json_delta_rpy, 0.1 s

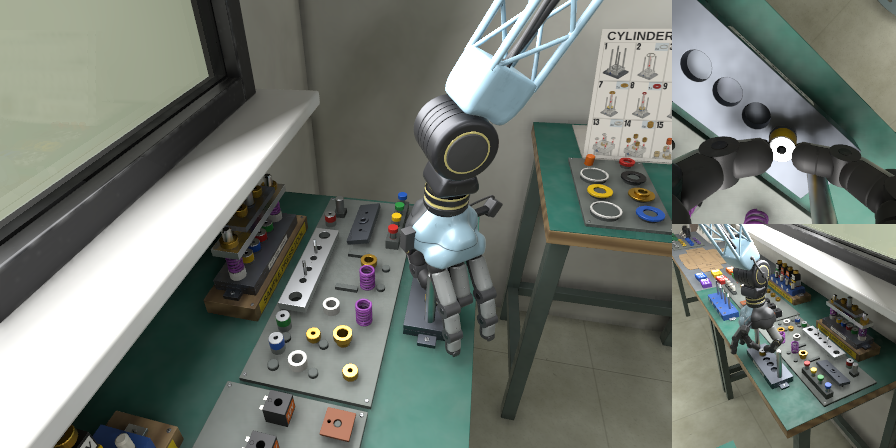R 713 3 36, 3 -2 -100, -75 66 -4, 13, tips 0 -20 159, 30 95 176, 0 16 161, -30 95 176. Camera 611 511 561, 37 -71 -60, -90 -42 -7

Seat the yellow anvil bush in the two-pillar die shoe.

{"arm": {"position": {"x": -0.4, "y": 0.3, "z": -2.5}, "grip": 0.00}}
